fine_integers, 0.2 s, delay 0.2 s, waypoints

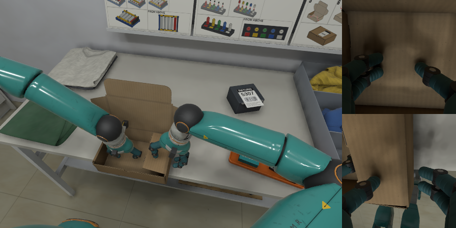R 428 -130 889, 1 26 -96, -2 -96 -26, 54, tips 0 -36 145, 12 35 146, -12 35 147. L 449 29 821, 20 4 -98, -2 -100 -4, 44, tips 0 31 145, 12 -30 147, -12 -30 146. Base. Camera 125 -212 1477, 64 14 -76, 20 -98 -1
42766,-12995,88894,-28757,317,-139,5391,0,-3569,14503,1151,3533,14647,-1151,3530,14660,44949,2947,82083,-30859,327,-3156,4422,0,3115,14484,1152,-3017,14674,-1152,-3018,14617,0,0,0

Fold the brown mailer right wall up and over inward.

42959,-12538,88374,-28744,292,-154,5778,0,-3967,14538,1152,3563,14651,-1151,3560,14664,44870,3044,81131,-30768,393,-3052,5342,0,4021,14786,1152,-3034,14670,-1151,-3110,14813,11,-15,0
